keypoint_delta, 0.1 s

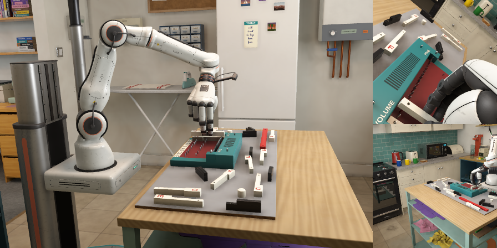R 75 347 1389, -2 100 -1, -24 -1 -97, 8, tips 21 52 176, 34 81 178, 9 81 178, -14 61 80, -31 60 73. Base. Camera 434, -1 22 97, 100 3 0

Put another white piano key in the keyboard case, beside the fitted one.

R503507500492500491496500506t501510497i499495498m500495498r500500500l501500500 B500500500
